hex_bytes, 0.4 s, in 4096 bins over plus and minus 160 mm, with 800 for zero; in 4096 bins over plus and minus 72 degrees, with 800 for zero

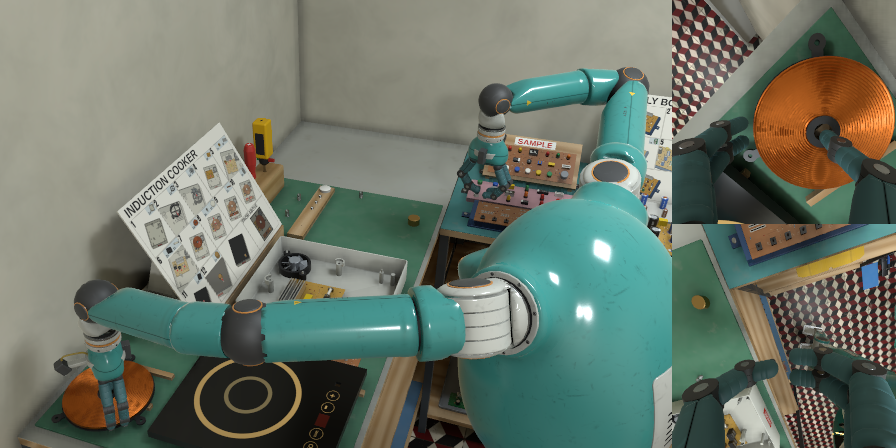R 344 781 1304, 0 100 0, 84 0 -53, 10, tips 0 -14 130, 12 13 131, -12 13 130. L -405 935 815, -6 100 -4, -44 1 90, 78, tips 0 48 146, 12 -47 147, -12 -47 147. Base. Camera 976, 0 55 83, 100 -1 0

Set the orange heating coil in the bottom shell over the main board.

800800800800800800EA38008008008008008008008008007DB823846800804807602800800800800800800800800800800800800
